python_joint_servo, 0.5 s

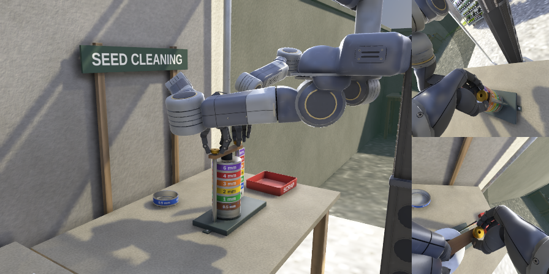R joints 14 106 -101 101 78 -104 136, 453 -88 275, 0 0 -100, 61 -79 0, 32, tips 15 23 124, 21 70 125, 4 69 125, -13 70 122, -28 73 110. L joints 22 85 -79 67 119 -101 -92, 452 63 276, -1 -1 -100, 80 60 -1, 29, tips 15 -24 124, 21 -68 126, 4 -68 126, -12 -69 121, -28 -70 109. Torso joints 611. Base. Camera -150 999 561, 55 -81 -21, -83 -56 0
right.servo_j([0.246, 1.846, -1.758, 1.757, 1.365, -1.813, 2.371])
right.gripper.move(0.032)
right.move_thumb(0.015, 0.023, 0.124)
right.move_index(0.021, 0.070, 0.125)
right.move_middle(0.004, 0.069, 0.125)
right.move_ring(-0.013, 0.070, 0.122)
right.move_little(-0.028, 0.073, 0.110)
left.servo_j([0.387, 1.480, -1.385, 1.176, 2.071, -1.767, -1.611])
left.gripper.move(0.029)
left.move_thumb(0.015, -0.024, 0.124)
left.move_index(0.021, -0.068, 0.126)
left.move_middle(0.004, -0.068, 0.126)
left.move_ring(-0.012, -0.069, 0.121)
left.move_little(-0.028, -0.070, 0.109)
torso.move(0.611)
base.move(0.000, 0.000, 0.000)

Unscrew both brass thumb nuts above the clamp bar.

right.servo_j([0.206, 1.864, -1.783, 1.697, 1.440, -1.841, 2.461])
right.gripper.move(0.019)
right.move_thumb(0.015, 0.027, 0.124)
right.move_index(0.021, 0.065, 0.125)
right.move_middle(0.004, 0.060, 0.125)
right.move_ring(-0.013, 0.060, 0.122)
right.move_little(-0.028, 0.064, 0.110)
left.servo_j([0.340, 1.492, -1.389, 1.126, 2.065, -1.840, -1.716])
left.gripper.move(0.010)
left.move_thumb(0.015, -0.030, 0.123)
left.move_index(0.021, -0.062, 0.125)
left.move_middle(0.004, -0.063, 0.125)
left.move_ring(-0.012, -0.058, 0.121)
left.move_little(-0.027, -0.060, 0.109)
torso.move(0.610)
